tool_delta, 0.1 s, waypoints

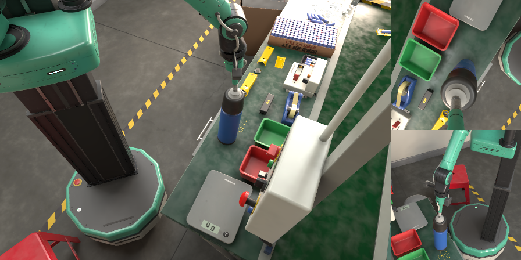R 126 646 577, 15 99 2, -98 15 -10, 0. Camera 908, -1 83 56, 100 1 0

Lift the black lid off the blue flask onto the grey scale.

R499495481500500500500
